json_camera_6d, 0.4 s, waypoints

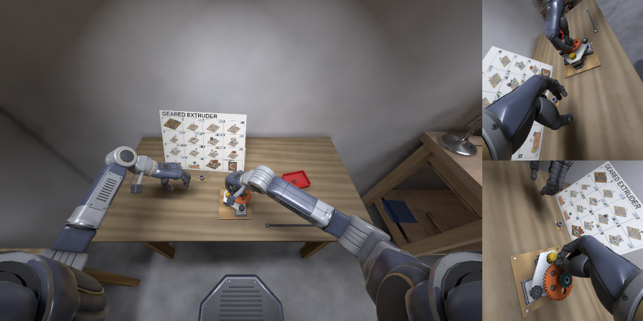R -28 134 716, -1 64 77, -69 -56 46, 0, tips 16 57 120, 25 50 122, 4 48 121, -10 44 54, -23 43 49. L -259 107 699, 0 64 77, -94 27 -23, 39, tips 15 -20 124, 24 -74 125, 6 -73 125, -10 -40 66, -22 -39 60. Base. Head 0 50. Camera 733, 0 -64 -77
{"right": {"position": [-0.028, 0.134, 0.716], "rotation": [-0.726, 0.527, -0.441, -0.687, -0.563, 0.459], "gripper": 0.000, "thumb": [0.016, 0.057, 0.120], "index": [0.025, 0.050, 0.122], "middle": [0.004, 0.048, 0.121], "ring": [-0.010, 0.044, 0.054], "little": [-0.023, 0.043, 0.049]}, "left": {"position": [-0.259, 0.107, 0.699], "rotation": [0.352, 0.722, -0.596, -0.936, 0.269, -0.227], "gripper": 0.039, "thumb": [0.015, -0.020, 0.124], "index": [0.024, -0.074, 0.125], "middle": [0.006, -0.073, 0.125], "ring": [-0.010, -0.040, 0.066], "little": [-0.022, -0.039, 0.060]}, "base": [0.000, 0.000, 0.000], "head": [0.000, 0.873]}

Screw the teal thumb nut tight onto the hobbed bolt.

{"right": {"position": [-0.029, 0.130, 0.712], "rotation": [-0.726, 0.527, -0.441, -0.687, -0.564, 0.459], "gripper": 0.000, "thumb": [0.012, 0.041, 0.125], "index": [0.027, 0.053, 0.123], "middle": [0.004, 0.054, 0.124], "ring": [-0.010, 0.042, 0.060], "little": [-0.021, 0.041, 0.055]}, "left": {"position": [-0.259, 0.107, 0.699], "rotation": [0.352, 0.722, -0.596, -0.936, 0.269, -0.227], "gripper": 0.039, "thumb": [0.015, -0.020, 0.124], "index": [0.024, -0.074, 0.126], "middle": [0.006, -0.073, 0.125], "ring": [-0.010, -0.040, 0.066], "little": [-0.021, -0.039, 0.059]}, "base": [0.000, 0.000, 0.000], "head": [0.000, 0.873]}
